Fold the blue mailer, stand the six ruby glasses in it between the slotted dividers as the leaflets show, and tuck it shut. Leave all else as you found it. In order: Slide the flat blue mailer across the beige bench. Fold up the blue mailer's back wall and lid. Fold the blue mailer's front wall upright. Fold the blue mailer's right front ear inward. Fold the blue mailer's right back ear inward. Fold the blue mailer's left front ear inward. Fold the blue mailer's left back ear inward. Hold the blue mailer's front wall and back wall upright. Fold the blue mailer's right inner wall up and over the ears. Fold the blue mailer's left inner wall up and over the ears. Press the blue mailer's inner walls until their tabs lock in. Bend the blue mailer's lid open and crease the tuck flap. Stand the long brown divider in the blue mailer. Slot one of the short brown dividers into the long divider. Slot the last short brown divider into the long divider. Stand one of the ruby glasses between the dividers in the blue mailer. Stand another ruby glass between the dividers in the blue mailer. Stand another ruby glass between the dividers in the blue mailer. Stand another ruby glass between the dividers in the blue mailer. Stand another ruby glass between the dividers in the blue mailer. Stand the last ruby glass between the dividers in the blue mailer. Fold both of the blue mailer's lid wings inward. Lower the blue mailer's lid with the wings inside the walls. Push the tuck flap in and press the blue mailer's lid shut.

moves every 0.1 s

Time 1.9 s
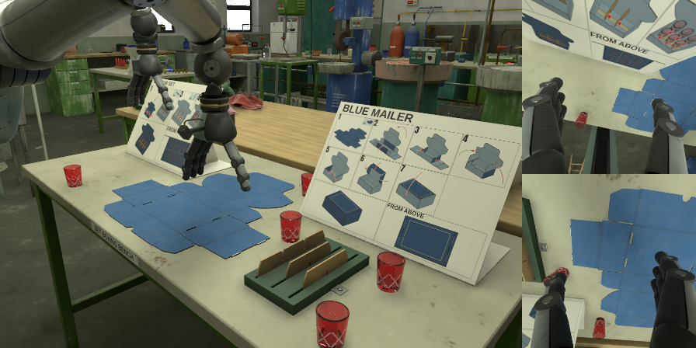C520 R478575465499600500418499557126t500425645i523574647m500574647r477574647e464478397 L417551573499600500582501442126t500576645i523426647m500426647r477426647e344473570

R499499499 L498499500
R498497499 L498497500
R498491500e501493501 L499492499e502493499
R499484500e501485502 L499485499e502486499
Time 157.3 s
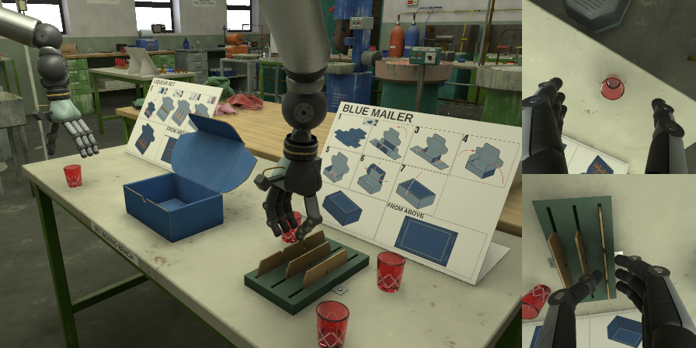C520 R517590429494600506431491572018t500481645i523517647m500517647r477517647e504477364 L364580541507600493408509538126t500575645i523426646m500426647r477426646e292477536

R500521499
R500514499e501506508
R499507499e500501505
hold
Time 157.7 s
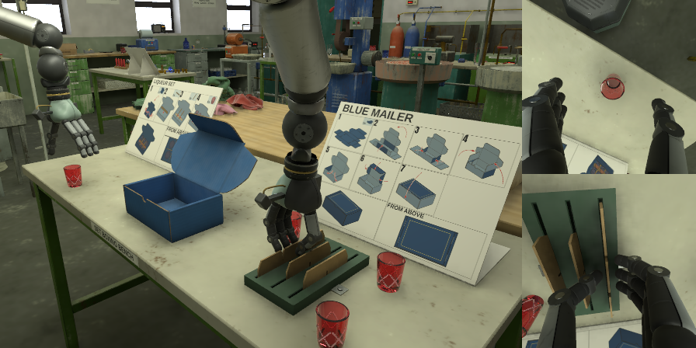C520 R517597429494600506431491572018t500481645i523517647m500517647r477517647e504479367 L364580541507600493408509538126t500575645i523426646m500426647r477426646e293477536

hold
R500499499
Rt500501500i500498500m500498500r500498500
Rt500504500i500495500m500494500r500495500
hold
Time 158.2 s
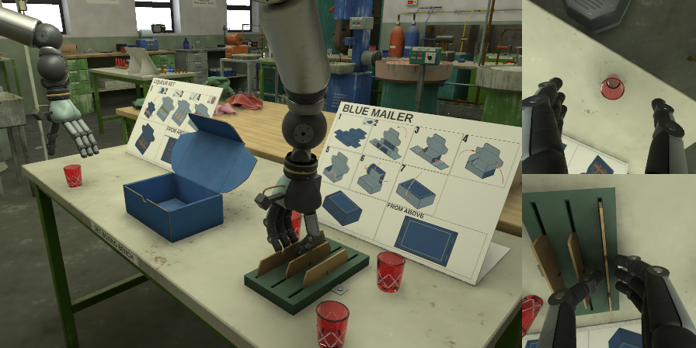C520 R517597429494600506431491572015t500482645i523515647m500515647r477515647e504479367 L364580541507600493408509538126t500575645i523426646m500426647r477426646e293477536

Rt500504500i500495500m500494500r500495500
Rt500504500i500495500m500494499r500495500
Rt500504500i500495500m500494499r500495500
Rt500504500i500495500m500494500r500495500
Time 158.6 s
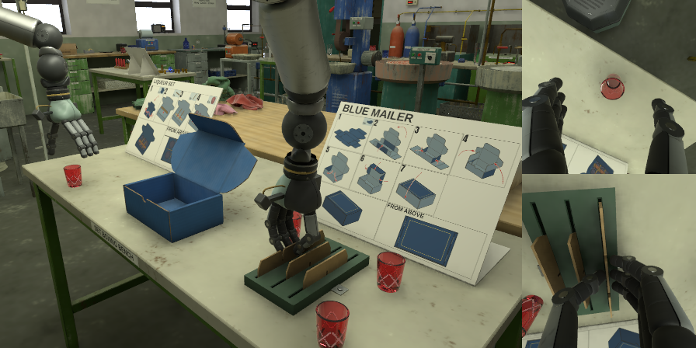C520 R517597429494600506431491572004t500487645i523510647m500508646r477510647e504479367 L364580541507600493408509538126t500575645i523426646m500426647r477426646e293477536

Rt500504500i500495500r500495500
R499498499t500501500i500499500m500500499r500499500
R499489499t500504498i500498499m500498498r500498499
R500478499t500509495i500496497m500496497r500496497
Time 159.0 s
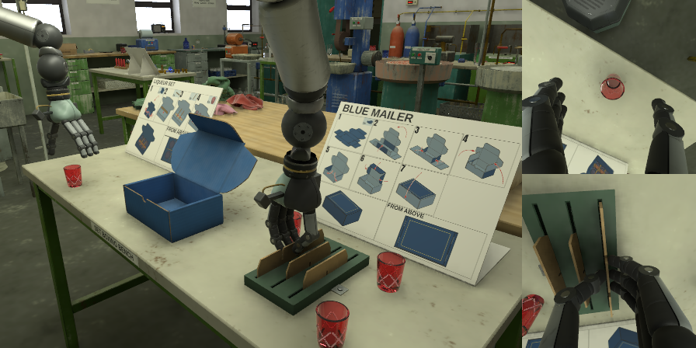C520 R517595429494600506431492572001t500488645i523507647m500507646r477507647e504478366 L364580541507600493408509538126t500575645i523426646m500426647r477426646e293477536

R500466499t500512494i500495497m500494497r500495497
R497460500500499500500
R488462502500494500500i500495498m500493498r500495498
R476469504500488500500e499483497
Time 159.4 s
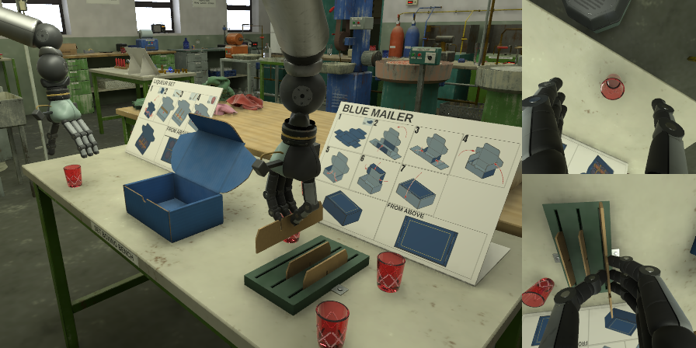C520 R515580430494600506428491569000t500490644i523506646m500506646r477506646e503472361 L364580541507600493408509538126t500575645i523426646m500426647r477426646e293477536

R460482509500481500500
R448494513500475500500
R443499517500471500500
R443499521500470500500e503494535
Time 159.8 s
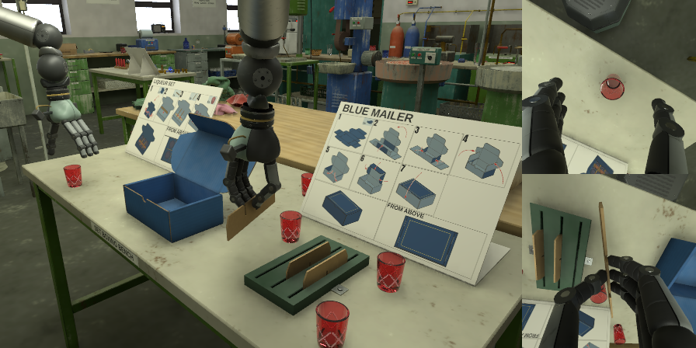C520 R494575435493600504409492540000t500490644i523506646m500506646r477506646e504469366 L364580541507600493408509538126t500575645i523426646m500426647r477426646e293476536

R445499527499471501500
R450499532499472500500
R451499535500471500500
R452499537500471500500e490497560
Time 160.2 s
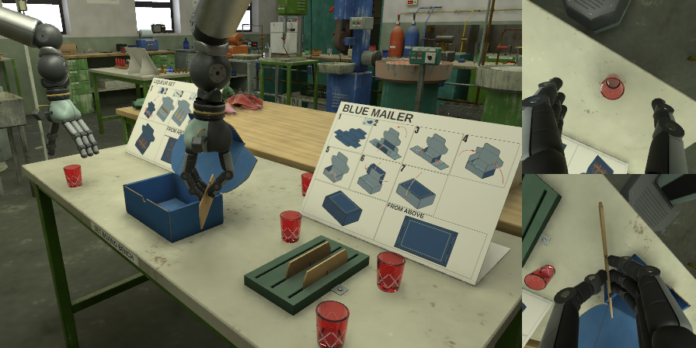C520 R471575448492600499400492497000t500490644i523506646m500506646r477506646e503467389 L364580541507600493408509538126t500575645i523426646m500426647r477426646e293476536

R457499542500471501500e484496563
R462499546500470501500e479497562
R467498550501471500500e472498562
R471499550501473500500e469497556
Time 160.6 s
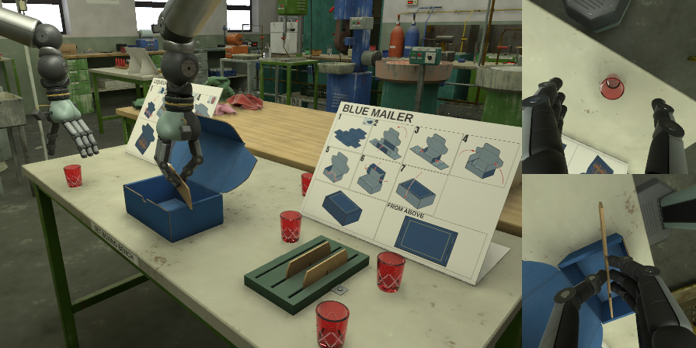C520 R456575465492600496409491459000t500490644i523506646m500506646r477506646e494466416 L364580541507600493408509538126t500575645i523426646m500426647r477426646e293477536

R476499543501476500500e470500547
R483499531501482500500e477500532
R491498516501490500500
R498500503
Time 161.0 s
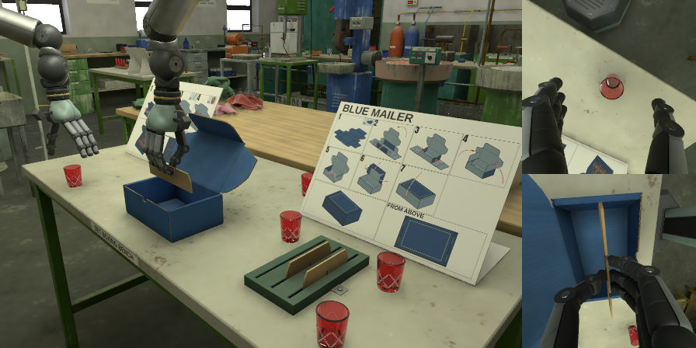C520 R446575483494600494427491432000t500490644i523506646m500506646r477506646e484465431 L363580541507600493408509538126t500575645i523426646m500426647r477426646e293476536

Rm500493496
hold
hold
hold
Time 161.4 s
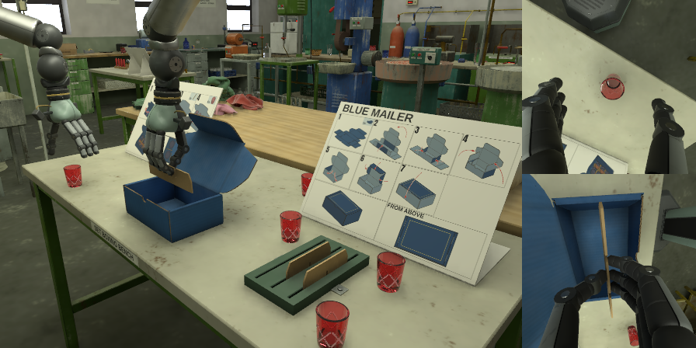C520 R447575483494600494428491432000t500490644i523506646m500506646r477506646e484465431 L364580541507600493408509538126t500575645i523426646m500426647r477426646e293476536

R500499498
hold
R501498498
hold
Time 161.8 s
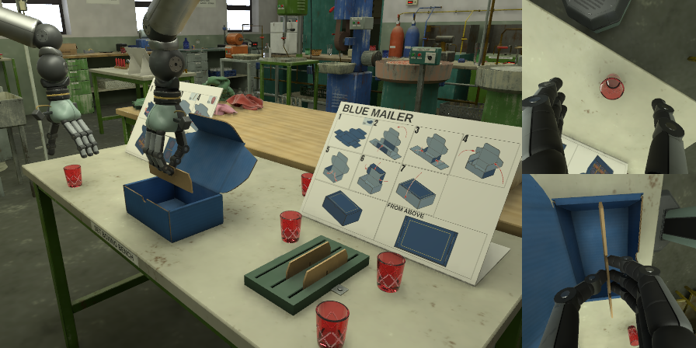C520 R447575483494600494427492432000t500490644i523506646m500506646r477506646e484465431 L364580541507600493408509538126t500575645i523426646m500426647r477426646e293476536

hold
L500499499
R500502499
R500507499499500501500
R500514498
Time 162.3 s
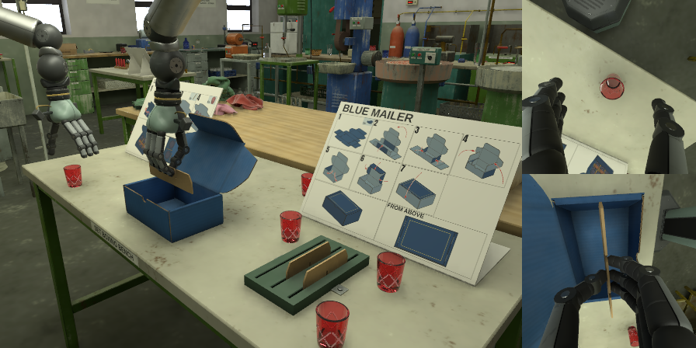C520 R447576483493600494428491432000t500490644i523506646m500506646r477506646e484466431 L364580541507600493408509538126t500575645i523426646m500426647r477426646e293476536

R500520498499501501500
R500524499
R500527499
R500525499
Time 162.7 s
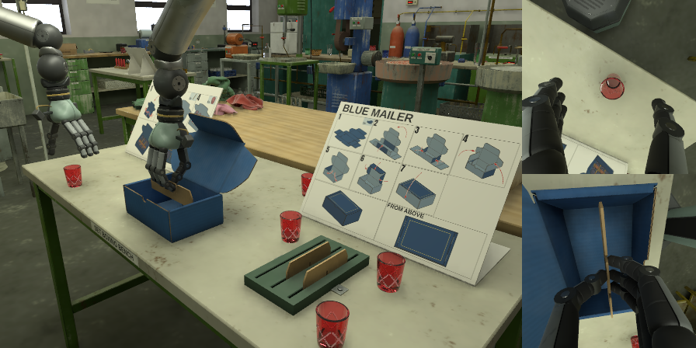C520 R447585483492599493427489432000t500490644i523506646m500506646r477506646e483473433 L364580541507600493408509538126t500575645i523426646m500426647r477426646e293476536

R500520499
R500513499
hold
R500500498
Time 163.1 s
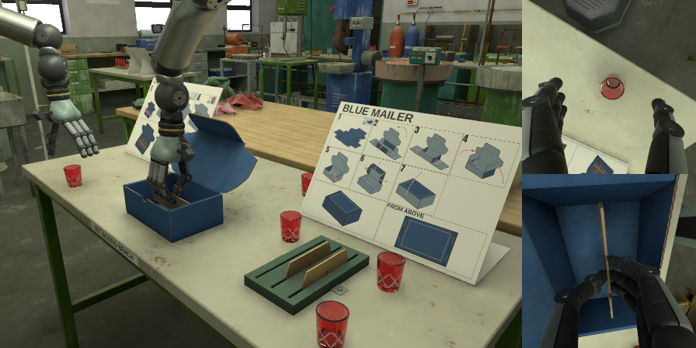C520 R447593483492599493427489432000t500490644i523506646m500506646r477506646e482478434 L364580541507600493408509538126t500575645i523426646m500426647r477426646e293476536

hold
hold
R500502499
R501506499499500501500
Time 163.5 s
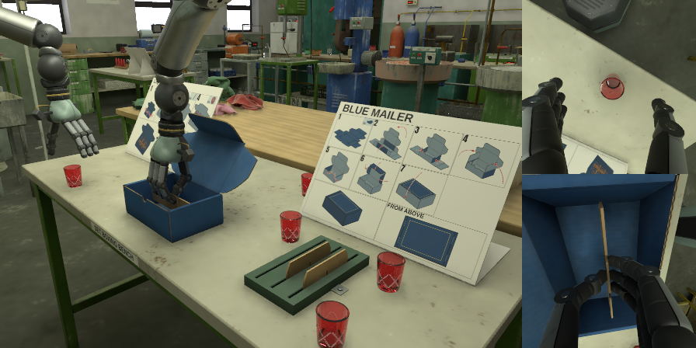C520 R447593483492599493427489432000t500490644i523506646m500506646r477506646e482478434 L364580541507600493408509538126t500575645i523426646m500426647r477426646e293476536

R501509499
R500509499499500501500
R500507499
R500504499
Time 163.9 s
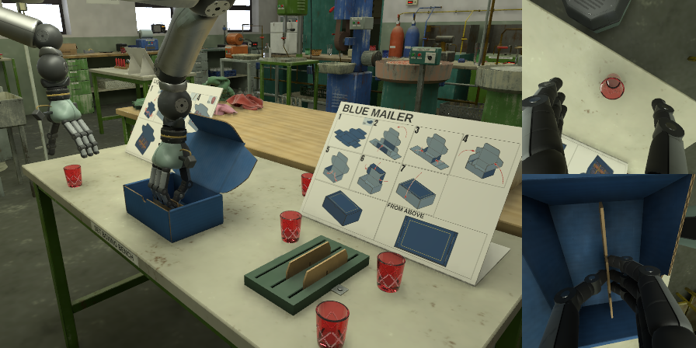C520 R447597483491599491427487433000t500490644i523506646m500506646r477506646e481481435 L364580541507600493408509538126t500575645i523426646m500426647r477426646e293476536

hold
hold
hold
Rt500505498i500498499m500496498r500498499
Rt500501500i500499500m500499500r500499500
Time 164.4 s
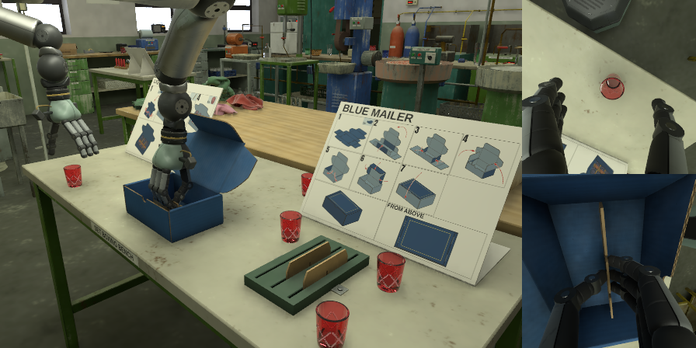C520 R447597483491599491427487433000t500490644i523506646m500506646r477506646e481481435 L364580541507600493408509538126t500575645i523426646m500426647r477426646e293476536

Rt500499500i500501500m500501500r500501500
hold
Rt500499500i500501500m500501500r500501500
Rt500499500i500502500m500501500r500502500
Rt500496500i500504500m500504500r500504500
Rt500495500
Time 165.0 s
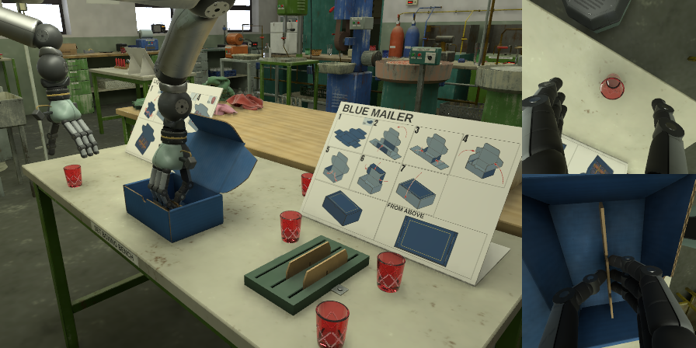C520 R447597483491599491427487433003t500487644i523509646m500508646r477509646e481481435 L364580541507600493408509538126t500575645i523426646m500426647r477426646e293476536

Rt500496500i500505500m500505500r500505500
Rt500498500i500504500m500504500r500504500
Rm500504500
Ri500502500r500502500
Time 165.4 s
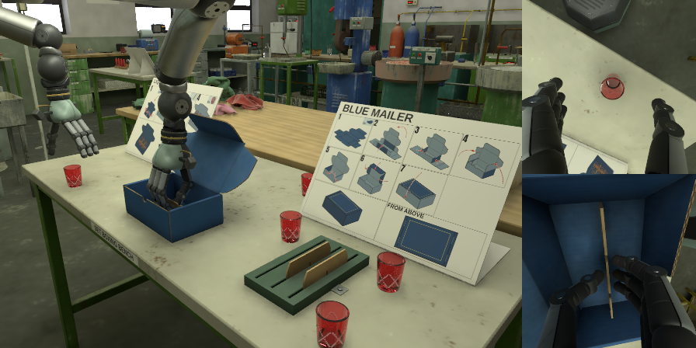C520 R447597483491599491427487433012t500484644i523514646m500513646r477513646e481481435 L364580541507600493408509538126t500575645i523426646m500426647r477426646e293476536

R500493499
R500482499
R504470495501502500500
R509463489500506500500e515475484
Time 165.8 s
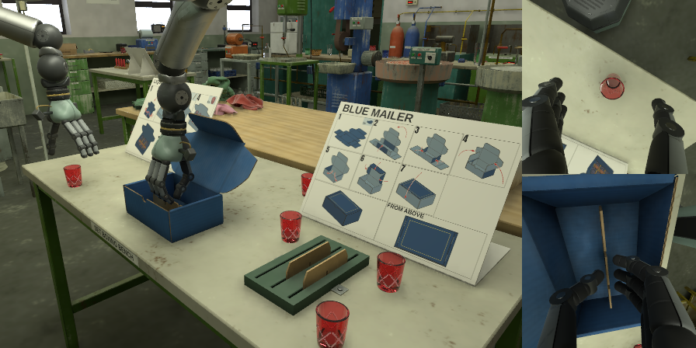C520 R447590483491599492426488433013t500484644i523515646m500515646r477514646e483477433 L364580541507600493408509538126t500575645i523426646m500426647r477426646e293476536

R522465479500513500500e520476473
R537473467500522500500e530484455
R546481459500528500500e533491444
R548486456500529500500e529493440
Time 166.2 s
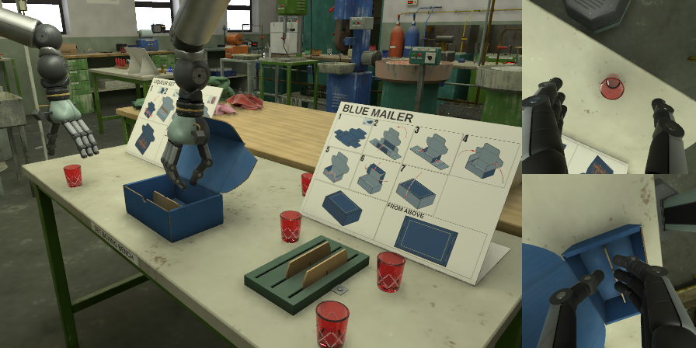C520 R462579471489599495410488458013t500484644i523515646m500515646r477515646e495469415 L364580541507600493408509538126t500575645i523426646m500426647r477426646e293477536

R550489456500530500500e524494438
R549494456500530500500e518499439
R548497456500529499500e512501443
R549499456500529499500t500500501
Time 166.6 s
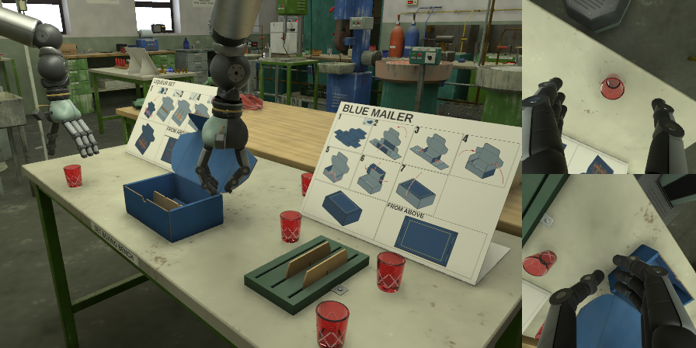C520 R483575452489599501401489501013t500484644i523515646m500515646r477515646e503467387 L364580541507600493408509538126t500575645i523426646m500426647r477426646e293477536

R550502456500529499500
R550506456499529500500
R549509457499529500500
R547513458500529499500e496506464
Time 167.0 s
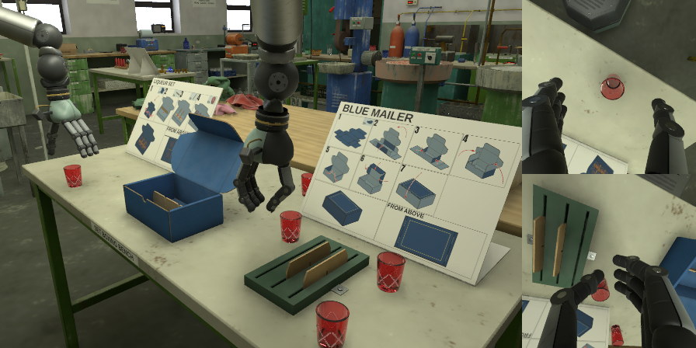C520 R505578434490599504411489544014t500484645i523515646m500515646r477515646e504471365 L364580541507600493408509538126t500575645i523426646m500426647r477426646e293477536

R543514461500527499500
R535511468499522499500
R524507479499515499500
R511503491
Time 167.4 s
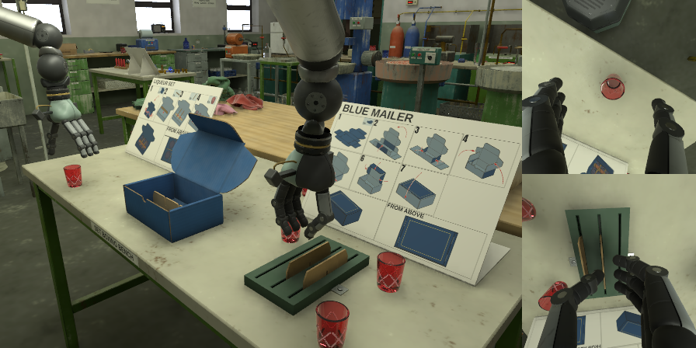C520 R521583420493600506430491571014t500484645i523515646m500515646r477515646e502473355 L364580541507600493408509538126t500575645i523426646m500426647r477426646e293477536

hold
hold
hold
R499499499
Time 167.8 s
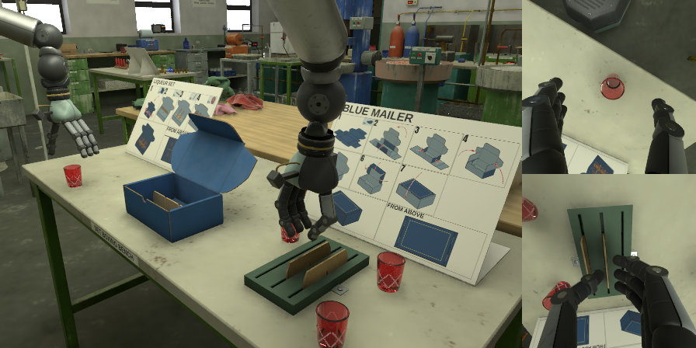C520 R522583420494600506431491572014t500484645i523515646m500515646r477515646e502474355 L364580541507600493408509538126t500575645i523426646m500426647r477426646e293477536

R499500499t500498500i500502501m500502501r500502501
R500507499
R500515500500501500500i500502500r500502500
R500522500m500501500
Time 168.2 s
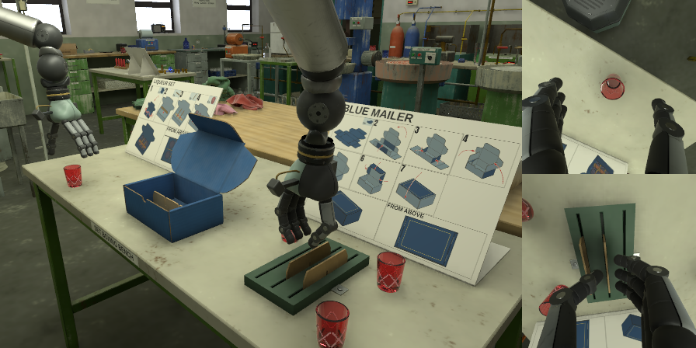C520 R522588420494600506431491572017t500482645i523516647m500516647r477516647e503475356 L364580541507600493408509538126t500575645i523426646m500426647r477426646e293477536

R500525500r500501500
R499522500
R499515499
R499507499
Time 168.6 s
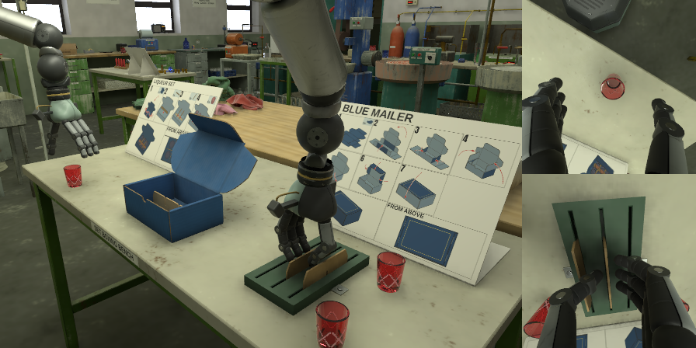C520 R522597420493600506431491572017t500482645i523517646m500517647r477517647e503479359 L364580541507600493408509538126t500575645i523426646m500426647r477426646e293477536

hold
R500499500
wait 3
Rt500505500i500497501m500496500r500496500
Rt500506500i500496501m500495500r500495500
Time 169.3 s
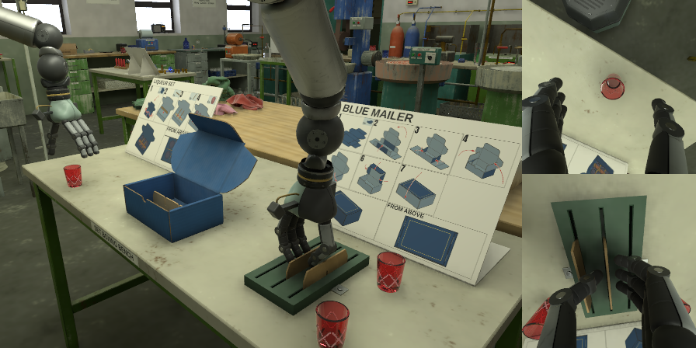C520 R522597420494600506431491572016t500482645i523516647m500516647r477516647e503480360 L364580541507600493408509538126t500575645i523426646m500426647r477426646e293477536

Rt500506500i500495500m500495500r500495500
Rt500506500i500494500m500494500r500494500
Rt500506500i500494500m500494500r500494500
Rt500506500i500494500m500494500r500494500
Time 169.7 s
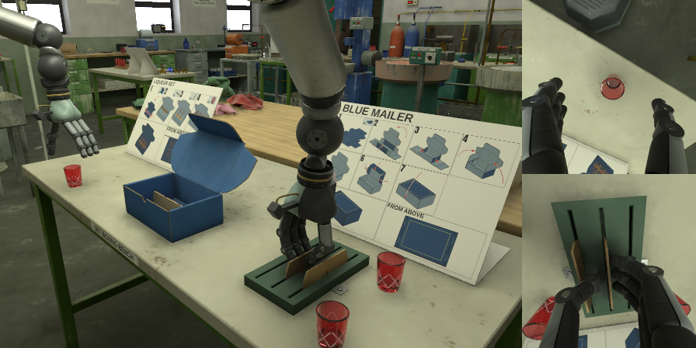C520 R522597420494600506431491572003t500489645i523510647m500510647r477510647e503480360 L364580541507600493408509538126t500575645i523426646m500426647r477426646e293477536

Rt500505500i500494500m500494500r500494500
Rt500505498i500497499m500498499r500498499
Rt500510494i500496497m500496497r500496497
Rt500514492i500494496m500494496r500495496
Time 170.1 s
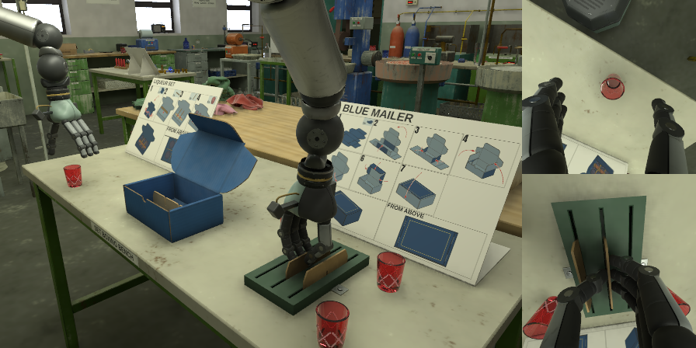C520 R522597420494600506431491572000t500490646i523508648m500508647r477508647e503480359 L364580541507600493408509538126t500575645i523426646m500426647r477426646e293477536

R500494499t500513493r500494497
R499483499t500513494i500493497m500492497r500492497
R499471499e499486493
R499462499e498482492
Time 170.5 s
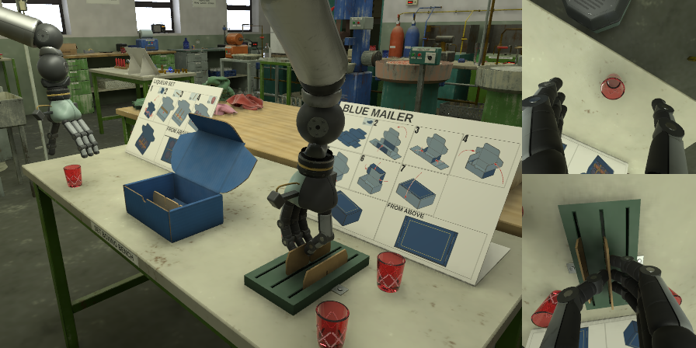C520 R522590420494600507431491572000t500492645i523508646m500508646r477508646e503477357 L364580541507600493408509538126t500575645i523426646m500426647r477426646e293477536

R494459503e498484493
R486461510e499485498
R475468520e501486508
R462478529
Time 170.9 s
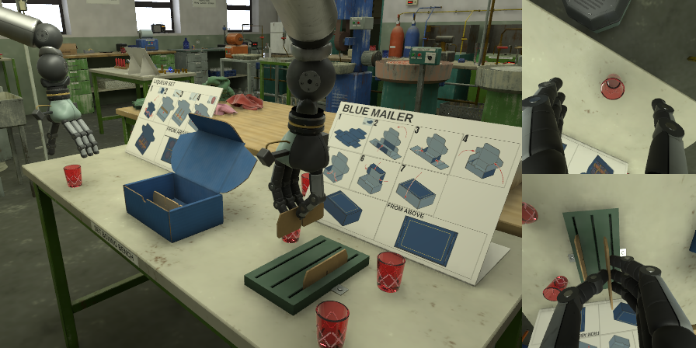C520 R516574425494600507431491572000t500492645i523508646m500508646r477507646e502470355 L364580541507600493408509538126t500575645i523426646m500426647r477426646e293477536

R455484535
R453487537
R452489539
R453493537e503495541
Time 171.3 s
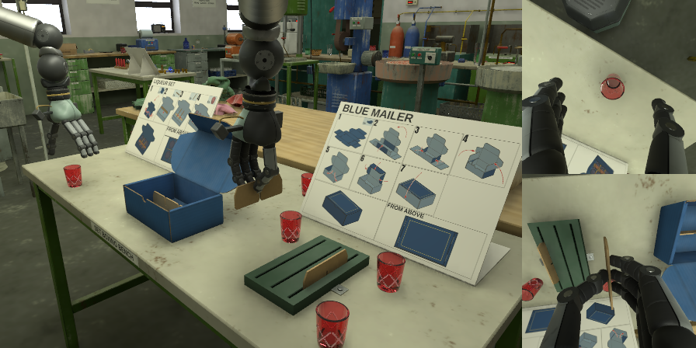C520 R496568441494600506431491572000t500492645i523508646m500507646r477507646e504468368 L364580541507600493408509538126t500575645i523426646m500426647r477426646e293477536

R453496537e501495545
R452498537e498498549
R451500538e495501552
R452501538e492503552
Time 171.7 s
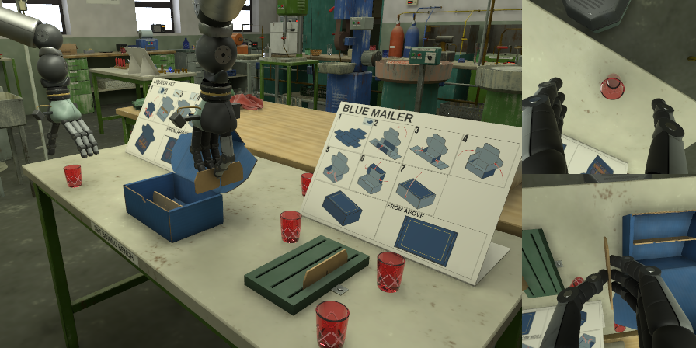C520 R475567458494600506431492572000t500492645i523508646m500507646r477507646e503466389 L364580541507600493408509538126t500575645i523426646m500426647r477426646e293477536

R453503537e488504553
R454506537
R453509537
R454511536
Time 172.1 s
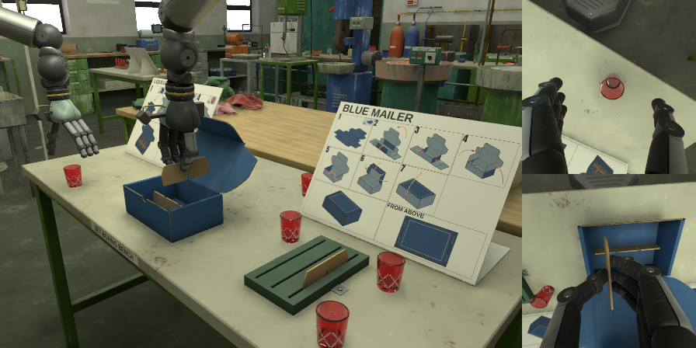C520 R457569472494600506431492572000t500492645i523508646m500507646r477507646e496469413 L364580541507600493408509538126t500575645i523426646m500426647r477426646e293477536

R459511532e475512545
R467509526501501500500e478508535
R478506516
R490502506
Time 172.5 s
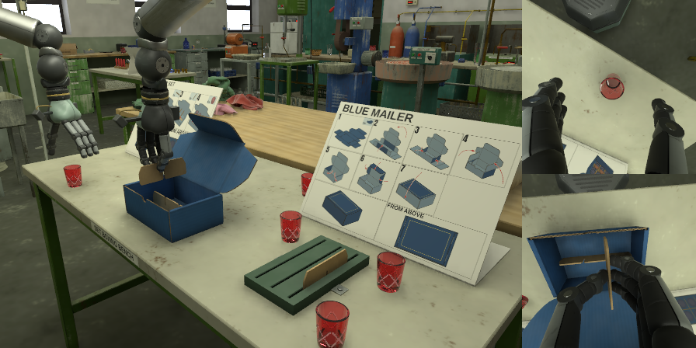C520 R440574486494600506432491573000t500492645i523508646m500507646r477507646e487473428 L364580541507600493408509538126t500575645i523426646m500426647r477426646e293477536

hold
hold
hold
hold
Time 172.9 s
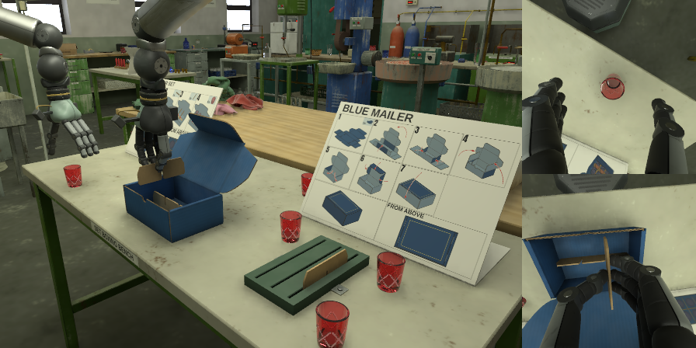C520 R439574487494600507432491573000t500492645i523508646m500507646r477507646e487474429 L364580541507600493408509538126t500575645i523426646m500426647r477426646e293477536

R501504499
R503510499501499501500
R503516499
R503520498
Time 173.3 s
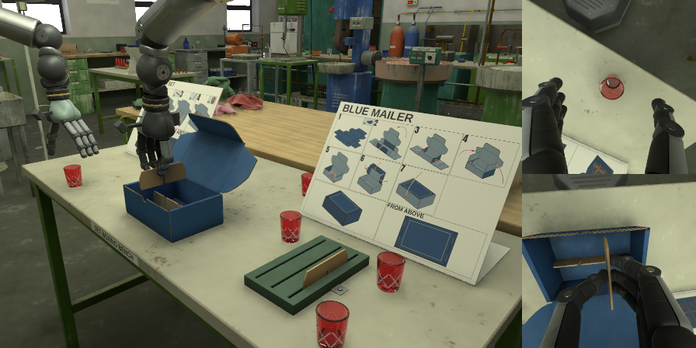C520 R440579487493599507431490572000t500492645i523508646m500507646r477507646e487476428 L364580541507600493408509538126t500575645i523426646m500426647r477426646e293477536

R501519498
R500514499
R500507499
hold
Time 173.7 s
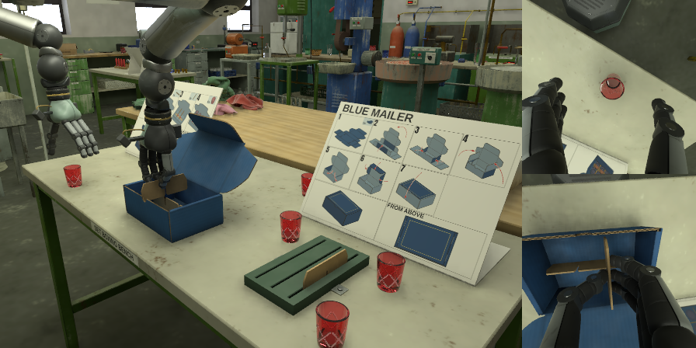C520 R440585487493599507431490572000t500492645i523508646m500507646r477507646e487481429 L364580541507600493408509538126t500575645i523426646m500426647r477426646e293477536

hold
hold
R499501499501500501500
R499503499502500502500
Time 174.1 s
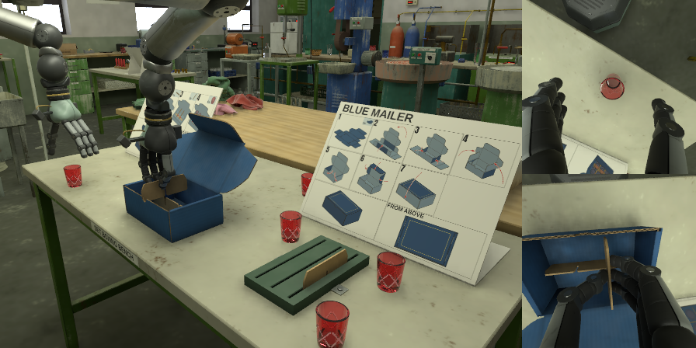C520 R440586487492599508431488572000t500492645i523508646m500507646r477507646e487481428 L364580541507600493408509538126t500575645i523426646m500426647r477426646e293477536

R500507498
R500511498
R499513499
R499512499e497505503
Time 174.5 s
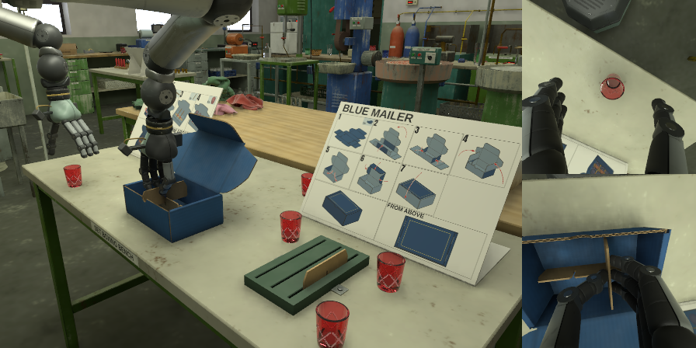C520 R440591487491599509432487572000t500492645i523508646m500507646r477507646e487484428 L364580541507600493408509538126t500575645i523426646m500426647r477426646e293477536

R500510499
R500508499
R500510498
R501510498
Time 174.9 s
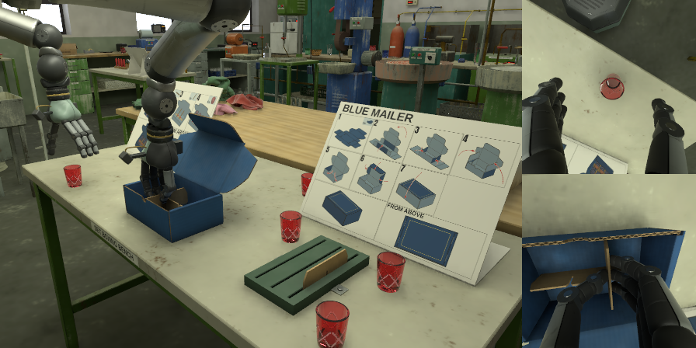C520 R440595487491599509432488572000t500492645i523508646m500507646r477507646e486487428 L364580541507600493408509538126t500575645i523426646m500426647r477426646e293477536

R500508499
R499505499
R499502499
R500500499
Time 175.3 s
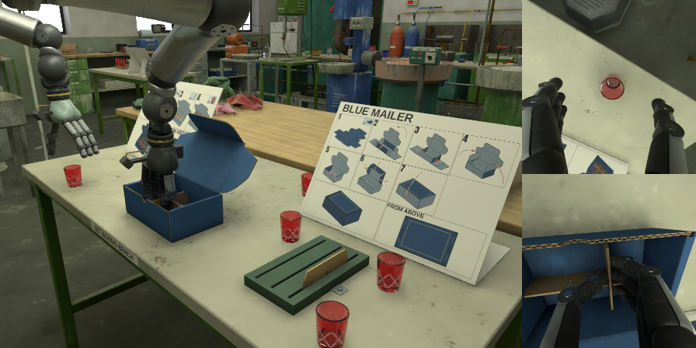C520 R440597487491599509432487572000t500492645i523508646m500507646r477507646e486488429 L364580541507600493408509538126t500575645i523426646m500426647r477426646e293477536

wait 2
Li500499500r500498499
Li500492497r500491496
Li500483492r500483491
Li500480489r500480489
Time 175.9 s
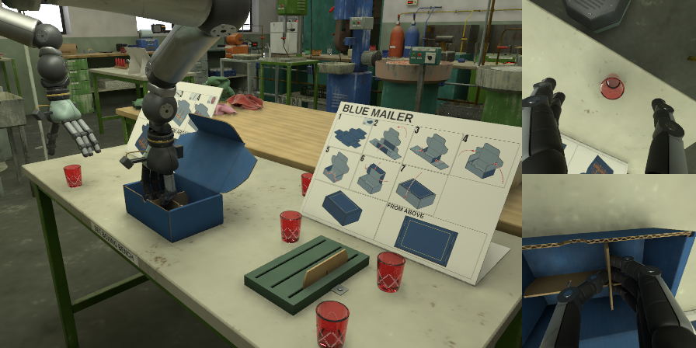C520 R440597487491599509432487572000t500492645i523508646m500507646r477507646e486488429 L364580541507600493408509538126t500575645i523418643m500426647r477419643e293477536

Li500486491r500483489
Li500488491r500489492
Li500491492r500491493
Li500493494r500495496
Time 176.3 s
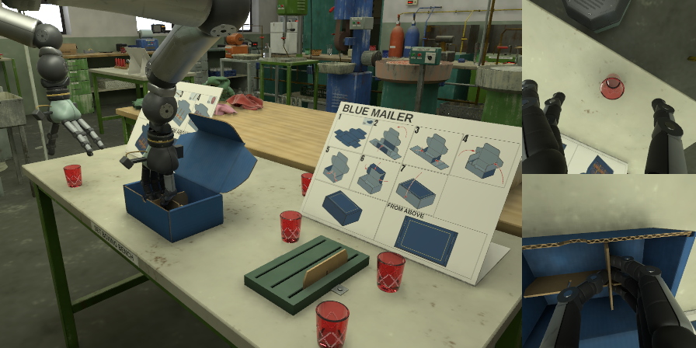C520 R440597487491599509432487572000t500492645i523508646m500507646r477507646e486488429 L364580541507600493408509538126t500576645i523400631m500426647r477400631e293477536

Lr500496497
Rt500507497i500497499m500496499r500496499 Lt500497500m500503500
Rt500499500i500499500m500499500r500499500 Lt500493500m500507500
Ri500501500m500501500r500501500 Lt500490500m500509500
Lt500489500m500510500
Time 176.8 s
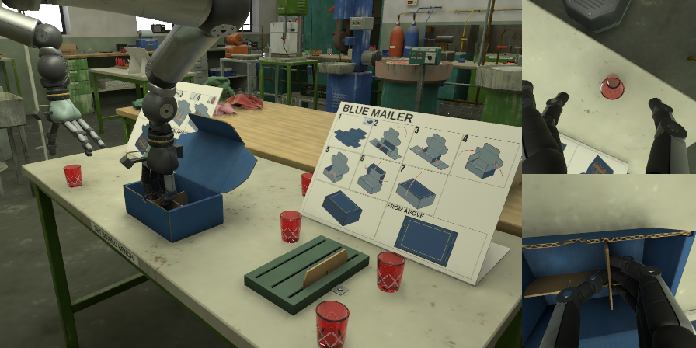C520 R440597487491599509432487572000t500490645i523508647m500508647r477508647e486488429 L364580541507600493408509538118t500569645i523398629m500433647r477397629e293477536

Rt500500499i500501500m500501500r500501500 Lt500491500m500510500
Rt500499500i500502500m500502500r500502500 Lt500492500m500511500
Rt500495500i500505500m500505500r500505500 Lt500494499m500511499
Rt500491500i500506500m500507500r500507500 Lt500494499m500511499
